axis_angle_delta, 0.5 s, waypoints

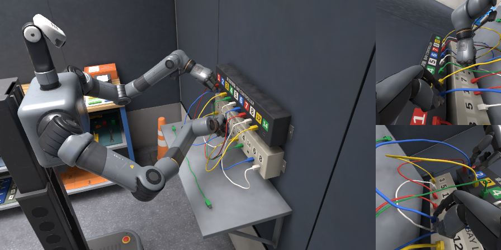R 708 14 125, 59 4 -81, 34 89 30, 2, tips 14 33 123, 25 58 125, 6 45 64, -14 43 56. L 705 165 285, 60 -1 -80, -36 89 -29, 1, tips 14 -35 123, 25 -59 125, 6 -45 63, -14 -43 56. Base. Camera 276 -961 870, 21 81 -55, 96 -28 -4

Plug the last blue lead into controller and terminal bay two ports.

right position: 1.3 -0.3 -0.1; rotation: 0.97 0.01 -0.24 1.1; gripper: 0.0; thumb: 0.3 1.3 -0.4; index: -0.1 -1.4 -0.6; middle: 0.0 0.0 0.0; ring: 0.0 0.0 0.0
left position: 1.2 0.2 -0.1; rotation: 0.12 -0.07 0.99 1.3; gripper: 0.0; thumb: 0.5 -1.5 -0.4; index: -0.1 1.6 -0.6; middle: 0.0 0.0 0.0; ring: 0.0 0.0 0.0
base: 0.0 0.0 0.0
